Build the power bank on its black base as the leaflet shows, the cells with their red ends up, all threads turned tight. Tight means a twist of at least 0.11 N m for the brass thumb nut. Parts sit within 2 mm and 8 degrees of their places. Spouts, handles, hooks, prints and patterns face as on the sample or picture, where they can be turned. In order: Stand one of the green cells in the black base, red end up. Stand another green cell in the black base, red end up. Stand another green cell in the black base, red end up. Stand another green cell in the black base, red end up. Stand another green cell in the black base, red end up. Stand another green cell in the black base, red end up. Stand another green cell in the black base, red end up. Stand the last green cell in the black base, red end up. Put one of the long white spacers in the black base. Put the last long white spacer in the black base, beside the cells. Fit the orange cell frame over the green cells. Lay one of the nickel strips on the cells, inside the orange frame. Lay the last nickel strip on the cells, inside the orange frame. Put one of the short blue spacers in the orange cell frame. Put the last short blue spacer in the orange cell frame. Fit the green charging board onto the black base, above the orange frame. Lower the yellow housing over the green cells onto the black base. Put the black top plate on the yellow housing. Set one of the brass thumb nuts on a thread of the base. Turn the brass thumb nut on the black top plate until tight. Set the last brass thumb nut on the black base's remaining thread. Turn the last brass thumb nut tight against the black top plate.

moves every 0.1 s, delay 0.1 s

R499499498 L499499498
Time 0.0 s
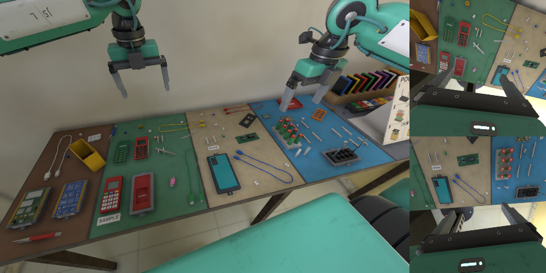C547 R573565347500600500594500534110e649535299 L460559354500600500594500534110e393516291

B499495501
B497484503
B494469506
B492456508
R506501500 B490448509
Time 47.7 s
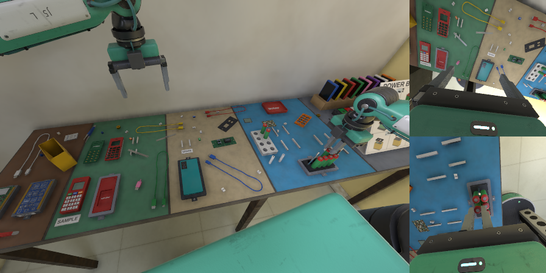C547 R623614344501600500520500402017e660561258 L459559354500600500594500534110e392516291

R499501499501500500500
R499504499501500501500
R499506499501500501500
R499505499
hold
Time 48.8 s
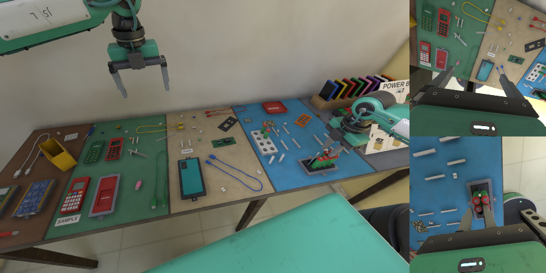C547 R623617344500600502520502402026e660561257 L459559354500600500594501534110e392516291

R500493499
R500484499
R493479503
R481479511
R470484519
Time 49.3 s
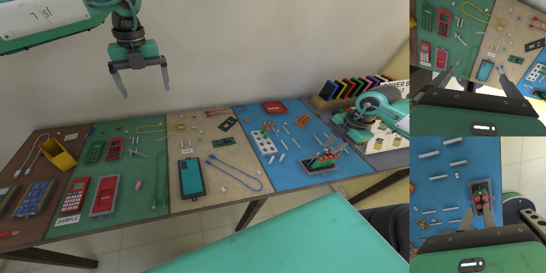C547 R622612345499600502520502402025e660561259 L459559354500600500594501534110e392516291

R463492525
R460497527
R459499527
R459498527500499500500
R459498527
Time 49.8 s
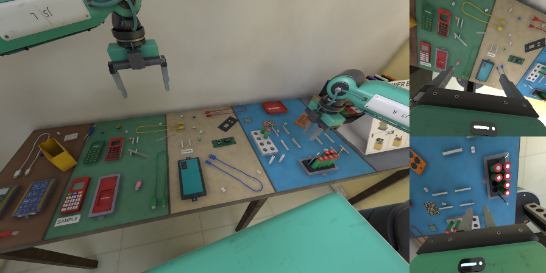C547 R603608358500600501520501402025e657556281 L459559354500600500594501534110e393516290

R459499527500500500500
R459499527e477490547
R462502525500500500500e476491543
R467507521e477492537
R477512514
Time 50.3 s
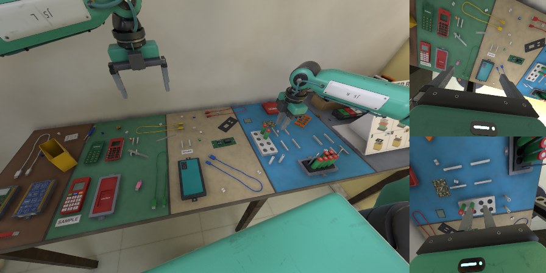C547 R581609373500600500521500402025e647551306 L460559353500600500594501534110e393516290

R490513506
R498511500
hold
hold
hold
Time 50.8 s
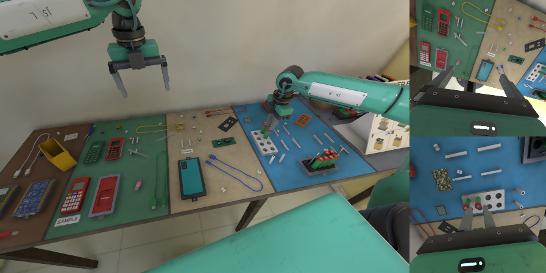C547 R575614377500600500521500402025e642551312 L460559353500600500594501534110e393516290

R500506499
R500513498
R500513498
R499508499
hold
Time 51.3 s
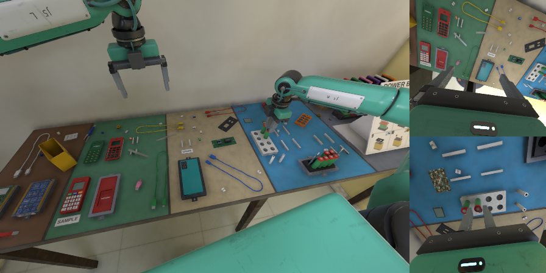C547 R575619377500600500521500402025e643551312 L460559353500600500594501534110e393516290

R500500498
R500499499500500500475
hold
hold
hold
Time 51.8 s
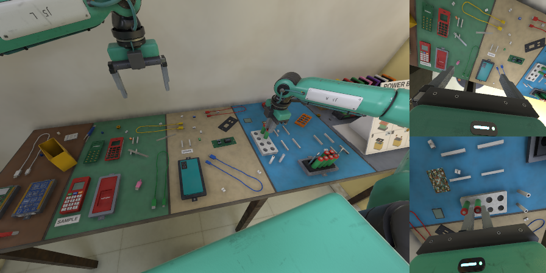C547 R575620377500600500521500402017e642552313 L460559353500600500594501534110e393516290

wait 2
R500490498
R500480498
R500469498
R502462496
R513464488
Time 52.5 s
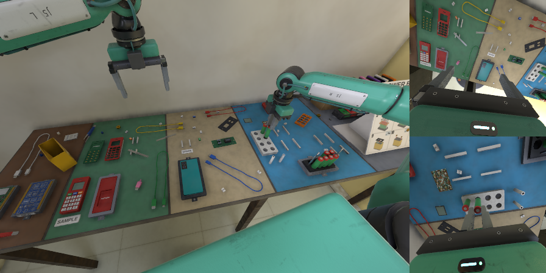C547 R575613376500600500521500402017e643551312 L460559353500600500594501534110e393516290

R525471478
R533480471
R536485468
R537488468
R537489468
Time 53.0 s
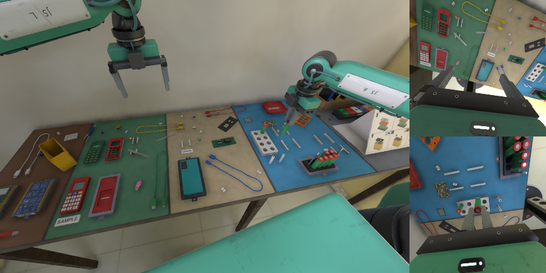C547 R589599366499600501521501402017e652552296 L460559353500600500594501534110e393516290

R537489468
R537489468e510515459
R537493468e508517459
R535500470500501499500e506515460
R526515478e504510467
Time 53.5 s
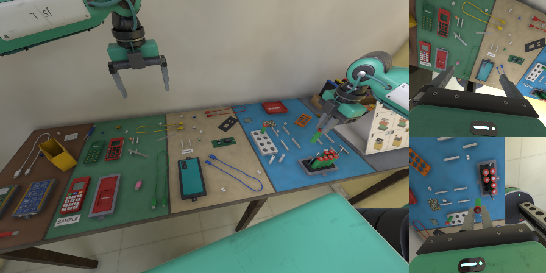C547 R609594349499600501521501402017e659560272 L459559354500600500594500534110e392516291

R515529487e502505477
R506536494e500502488
R501536497
R499527499
R499517499
